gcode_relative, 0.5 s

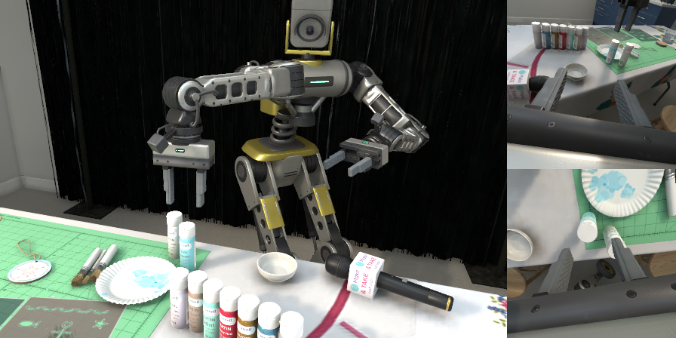R 420 -572 160, 3 -3 -100, -63 -78 0, 52. L 454 -195 182, 20 -96 -20, -98 -19 -5, 63. Camera 1096 -808 481, -81 47 -34, 49 87 3

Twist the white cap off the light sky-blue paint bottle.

T1 G91 G1 X6.0 Y0.7 Z-7.4 A1.5 B1.8 C0.0 S52.1
T2 G91 G1 X39.8 Y-108.0 Z-37.7 A-1.8 B1.5 C5.2 S62.5
